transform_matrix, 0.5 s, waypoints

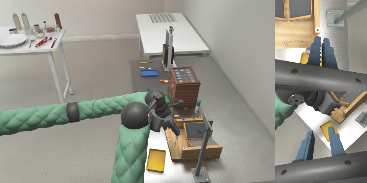R 842 180 387, 36 59 -72, 80 -59 -8, 28. L 986 279 201, 49 -21 -85, -30 -95 7, 5. Camera 707 -415 981, 11 80 -60, 99 -15 -1
right matrix: 0.476 0.801 0.362 0.842 0.547 -0.592 0.592 0.180 0.689 -0.084 -0.720 0.387; gripper: 0.028
left matrix: 0.821 -0.296 0.488 0.986 -0.219 -0.953 -0.211 0.279 0.527 0.067 -0.847 0.201; gripper: 0.005

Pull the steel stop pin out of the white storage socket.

right matrix: 0.476 0.801 0.363 0.842 0.546 -0.592 0.592 0.180 0.689 -0.084 -0.720 0.388
left matrix: 0.814 -0.541 0.211 0.903 -0.349 -0.746 -0.568 0.258 0.464 0.389 -0.796 0.355; gripper: 0.000
